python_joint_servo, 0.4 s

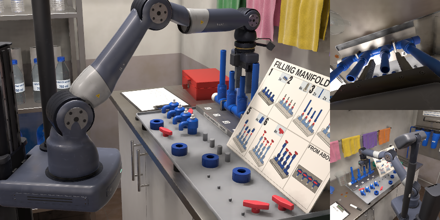R joints -34 49 43 0 88 9, 546 333 185, 0 0 -100, 42 -91 0, 62. Torso joints 532. Base. Camera 473 -1126 580, -12 94 -31, 99 13 -1
arm.servo_j([-0.600, 0.848, 0.755, 0.001, 1.539, 0.164])
arm.gripper.move(0.062)
torso.move(0.532)
base.move(0.000, 0.000, 0.000)

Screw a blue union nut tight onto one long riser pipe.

arm.servo_j([-0.634, 0.628, 1.020, -0.011, 1.421, 0.218])
